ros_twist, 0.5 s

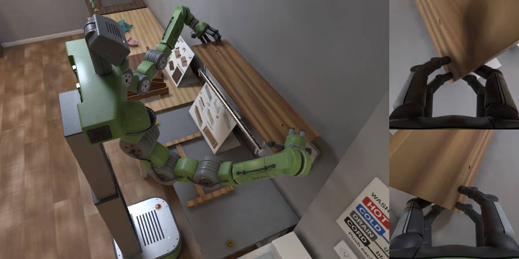R 638 -381 1357, 62 60 -50, 28 43 86, 17, tips 19 -18 145, 18 15 145, -18 10 144, -18 -20 147. L 678 377 1355, 58 -65 -50, -25 44 -86, 17, tips 19 18 144, 18 -14 145, -18 -10 144, -18 20 147. Base. Camera 18 -852 2144, 27 62 -74, 92 -39 0

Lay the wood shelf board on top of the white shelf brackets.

right_twist: {linear: {x: -0.003, y: 0.002, z: -0.023}, angular: {x: 0.02, y: -0.04, z: 0.01}}
right_gripper: {position: 0.002}
right_thumb: {thumb_x: -0.002, thumb_y: -0.002, thumb_z: 0.001}
right_index: {index_x: 0.000, index_y: 0.000, index_z: 0.000}
right_middle: {middle_x: 0.002, middle_y: 0.000, middle_z: 0.002}
right_ring: {ring_x: 0.000, ring_y: 0.000, ring_z: 0.000}
left_twist: {linear: {x: -0.005, y: 0.002, z: -0.016}, angular: {x: 0.01, y: -0.03, z: 0.00}}
left_gripper: {position: 0.002}
left_thumb: {thumb_x: -0.002, thumb_y: 0.001, thumb_z: 0.002}
left_index: {index_x: 0.002, index_y: -0.001, index_z: -0.001}
left_middle: {middle_x: 0.000, middle_y: 0.000, middle_z: 0.000}
left_ring: {ring_x: 0.000, ring_y: -0.002, ring_z: -0.002}
cmd_vel: {linear: {x: 0.000, y: 0.000}, angular: {z: 0.000}}
